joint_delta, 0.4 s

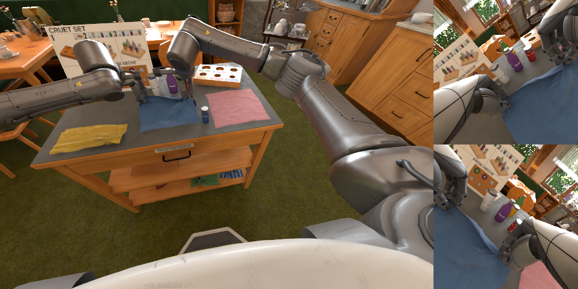R joints 83 31 -59 80 -127 83 -121, 702 31 884, 0 0 -100, 100 8 0, 0, tips 18 49 131, 25 62 134, 9 55 137, -11 53 131. L joints 71 62 -66 114 54 -73 68, 693 210 884, 0 0 -100, -100 6 0, 0, tips 21 -62 130, 25 -76 135, 6 -71 133, -11 -73 131. Torso joints 563. Base. Camera 130 -11 1254, 61 -10 -79, -17 -99 0

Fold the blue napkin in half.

R532500512470525512475500t502522489i498488495m497487493r500501500 L533505519486545479476500t501482490i498518495m500500500r500499500 B500500500
